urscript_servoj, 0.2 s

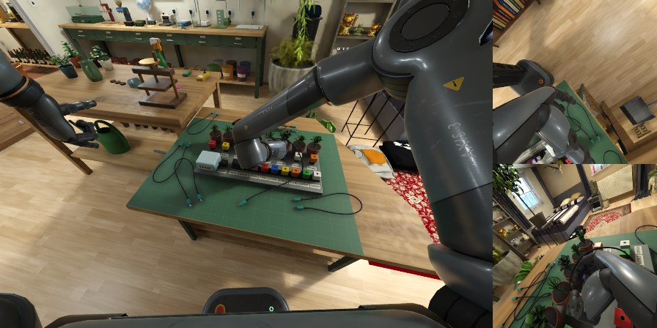R joints 119 30 -127 96 -113 73 33, 624 -109 108, 86 9 -50, -2 -98 -21, 5, tips 17 31 107, 25 62 109, 6 44 75, -13 40 66. L joints 67 111 -63 97 -65 75 -8, 534 418 258, 80 -21 -57, 57 -7 82, 71, tips 17 13 122, 29 -105 123, 6 -43 75, -13 -40 67. Torso joints 512. Base. Head -1 47. Camera 130 -2 526, 68 -2 -74, -3 -100 0
servoj([2.0852, 0.5225, -2.2115, 1.6765, -1.9637, 1.2812, 0.5724]) # right
rq_move(241) # right
set_thumb([0.017, 0.031, 0.107]) # right
set_index([0.025, 0.062, 0.109]) # right
set_middle([0.006, 0.044, 0.075]) # right
set_ring([-0.013, 0.040, 0.066]) # right
servoj([1.1635, 1.9420, -1.0913, 1.6949, -1.1290, 1.3098, -0.1318]) # left
rq_move(67) # left
set_thumb([0.017, 0.013, 0.122]) # left
set_index([0.029, -0.105, 0.123]) # left
set_middle([0.006, -0.043, 0.075]) # left
set_ring([-0.013, -0.040, 0.067]) # left
set_torso([0.512])
set_base([0.000, 0.000, 0.0000])
set_head([-0.0259, 0.8275])

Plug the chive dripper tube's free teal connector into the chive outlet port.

servoj([2.1411, 0.5580, -2.2171, 1.7315, -1.9333, 1.3450, 0.5798]) # right
servoj([1.1633, 1.9433, -1.0915, 1.6963, -1.1285, 1.3090, -0.1318]) # left
set_base([0.000, 0.000, -0.0001])
